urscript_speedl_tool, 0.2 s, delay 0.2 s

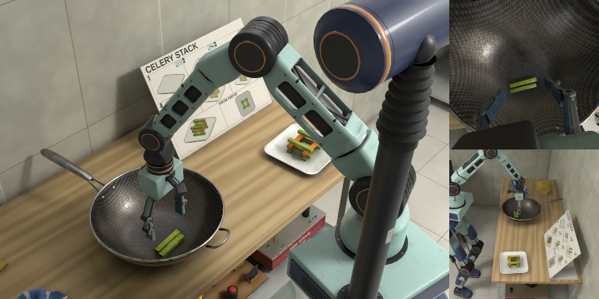R -149 1127 1076, 1 100 -1, 60 0 80, 100. Base. Camera 1204, 0 64 77, 100 0 0

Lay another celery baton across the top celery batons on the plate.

speedl(in_tool([-0.002, -0.001, 0.023, 0.00, 0.00, 0.00]), a=5)
rq_move(70)
set_base([0.000, 0.000, 0.00])
